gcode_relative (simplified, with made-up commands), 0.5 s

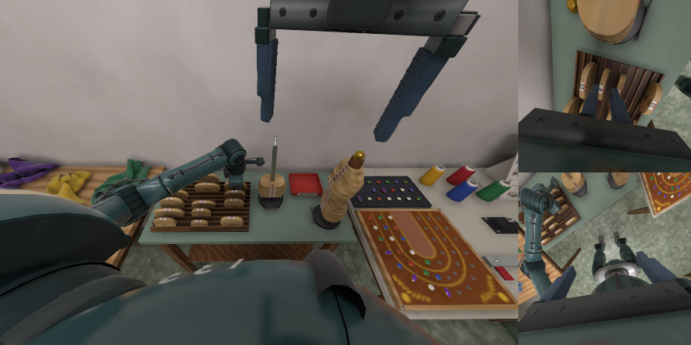R 288 15 1340, 0 0 -100, 0 -100 0, 110. L 504 242 898, 19 8 -98, -93 -31 -21, 21. Base. Head 18 46. Camera 106 26 1432, 66 22 -72, 32 -95 0

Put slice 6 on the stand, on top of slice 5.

T2 G91 G1 X10.1 Y13.1 Z-27.8 A-3.1 B9.0 C-0.3 S21.5
